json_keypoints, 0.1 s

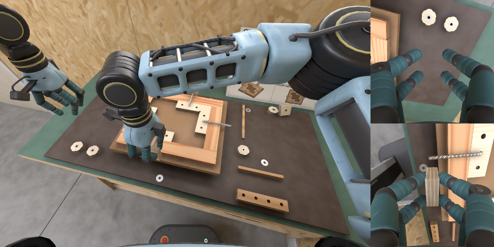R 328 95 161, 0 -1 -100, 95 -33 1, 12, tips 19 -14 130, 19 14 130, -19 15 130, -19 -14 130. L 447 347 198, 0 0 -100, 0 100 0, 27, tips 19 21 131, 19 -21 131, -19 -21 131, -19 21 131. Base. Head 0 52. Camera 128 3 528, 61 0 -79, 0 -100 0
{"right": {"points": [327.4, 96.4, 280.5, 312.3, 100.2, 160.4, 343.0, 89.7, 160.6], "thumb": [18.6, -14.3, 130.1], "index": [18.6, 14.4, 130.5], "middle": [-18.6, 14.5, 130.4], "ring": [-18.6, -14.1, 130.4]}, "left": {"points": [447.8, 346.6, 318.3, 447.3, 370.1, 198.4, 447.4, 323.5, 198.3], "thumb": [18.6, 21.4, 131.4], "index": [18.6, -21.5, 130.6], "middle": [-18.6, -21.4, 131.1], "ring": [-18.6, 21.2, 130.8]}, "base": [0.0, 0.0, 0.000], "head": [-0.001, 0.907]}

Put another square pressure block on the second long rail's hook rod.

{"right": {"points": [312.5, 112.8, 250.6, 302.3, 114.8, 130.7, 321.9, 109.9, 130.6], "thumb": [18.6, -4.1, 126.1], "index": [18.6, -3.1, 122.5], "middle": [-18.6, -3.1, 122.6], "ring": [-18.6, 3.5, 122.5]}, "left": {"points": [448.1, 346.2, 318.2, 447.6, 369.8, 198.3, 447.7, 323.1, 198.2], "thumb": [18.6, 21.3, 131.4], "index": [18.6, -21.6, 130.5], "middle": [-18.6, -21.0, 131.0]}, "base": [0.0, 0.0, 0.001], "head": [0.001, 0.908]}
